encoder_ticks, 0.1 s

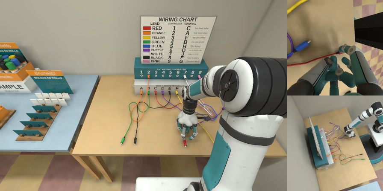R joints 6 16 125 -4 58 -116, 397 -48 876, -34 -3 -94, -38 92 11, 27, tips 0 24 105, 28 -9 150, 16 23 146, 3 -12 124, 23 9 79. Torso joints 608. Base. Head 0 45. Camera 23 187 1557, 71 0 -71, 0 -100 0
2111,2234,3465,2000,2713,725,27,0,24,105,28,-9,150,16,23,146,3,-12,124,23,9,79,608,0,0,2048,2049,2560

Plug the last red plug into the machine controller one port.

2111,2234,3465,2000,2713,725,35,0,27,99,29,-9,148,17,23,146,13,-16,112,20,7,92,608,0,0,2048,2048,2560
